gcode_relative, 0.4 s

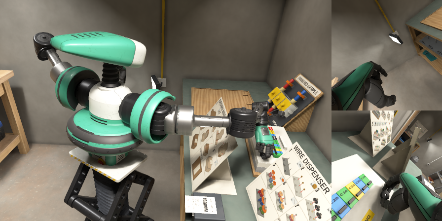R 428 -547 98, 1 -1 -100, -80 -60 0, 19, tips 15 30 123, 24 63 125, 6 65 125, -10 43 56, -22 42 51. L 404 290 250, 1 -1 -100, -83 -56 0, 38, tips 15 -10 124, 16 -83 126, 7 -44 74, -10 -41 66, -21 -39 59. Base. Camera -586 -634 826, 74 46 -49, 54 -84 3

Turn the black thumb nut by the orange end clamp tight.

T1 G91 G1 X-0.2 Y0.7 Z-0.2 A0.0 B-0.4 C-27.6 S4.0
T1 M100 (index) 0.5 1.1 0.6
